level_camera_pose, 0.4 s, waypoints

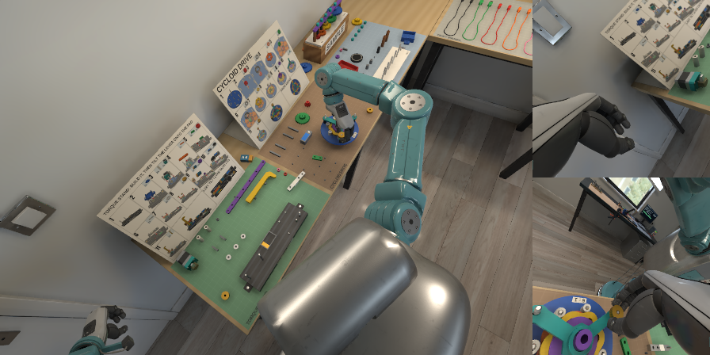R 170 823 604, 0 100 0, 37 0 -93, 19, tips 15 28 124, 24 61 126, 7 62 126. L -496 773 2, 0 100 -1, 63 -1 -78, 16, tips 15 -31 125, 24 -63 126, 7 -63 126. Base. Camera 916, -11 87 47, 99 13 0
R542706401500600500537500407019t500500500i500500500m500500500 L376693250500600499563499422016t500500500i500500500m500500500 B500500500

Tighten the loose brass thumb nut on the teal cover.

R542706401500600500505500400002t501516496i499492497m499495497 Lt500501500 B500501500
